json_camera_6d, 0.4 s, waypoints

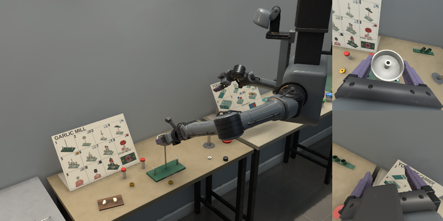R 333 -173 2154, -46 26 85, 35 -82 44, 94. L -6 150 1766, -47 23 85, 81 -28 52, 80. Base. Camera 1919, -4 -90 -43
{"right": {"position": [0.333, -0.173, 2.154], "rotation": [-0.817, -0.501, -0.286, 0.349, -0.825, 0.445], "gripper": 0.094}, "left": {"position": [-0.006, 0.150, 1.766], "rotation": [-0.361, -0.931, 0.055, 0.808, -0.283, 0.518], "gripper": 0.080}, "base": [0.000, 0.000, 0.000]}

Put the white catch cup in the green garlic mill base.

{"right": {"position": [0.333, -0.173, 2.154], "rotation": [-0.817, -0.501, -0.286, 0.349, -0.825, 0.445], "gripper": 0.094}, "left": {"position": [-0.007, 0.158, 1.769], "rotation": [-0.357, -0.932, 0.058, 0.813, -0.280, 0.511], "gripper": 0.071}, "base": [0.000, 0.000, 0.000]}
